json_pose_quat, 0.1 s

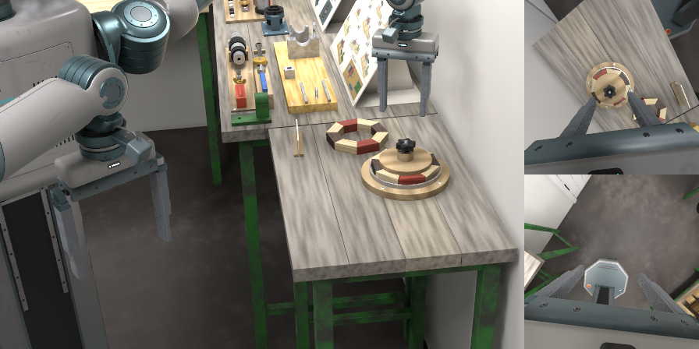R 442 -8 1080, 0 0 -100, 0 -100 0, 128. L 241 756 978, -1 0 -100, -85 -53 0, 75. Base. Camera 1359 -376 1760, -71 48 -51, 59 81 -6
{"right": {"position": [0.442, -0.008, 1.080], "rotation": [0.001, 1.000, 0.000, -0.001], "gripper": 0.128}, "left": {"position": [0.241, 0.756, 0.978], "rotation": [0.001, 0.874, -0.485, -0.003], "gripper": 0.075}, "base": [0.000, 0.000, 0.000]}

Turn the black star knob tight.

{"right": {"rotation": [0.000, 1.000, 0.000, -0.001]}, "left": {"position": [0.230, 0.722, 1.025], "rotation": [0.002, 0.874, -0.486, -0.003]}}
